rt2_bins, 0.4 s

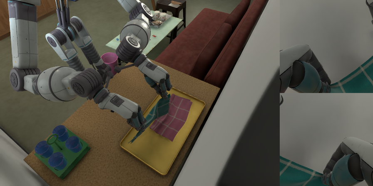R 727 -487 206, 42 -5 -90, 90 -11 43, 0, tips 22 56 152, 24 75 155, 9 56 79. L 752 -291 200, 43 -5 -90, -89 12 -43, 0, tips 18 -50 154, 25 -66 156, 8 -56 79. Base. Camera 898 -772 811, -31 56 -77, 89 46 -2

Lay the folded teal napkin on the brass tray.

0 187 122 121 126 116 128 255 128 128 128 128 128 128 128 128 128 186 122 123 126 115 129 255 128 128 128 128 128 128 128 128 128 128 128 128
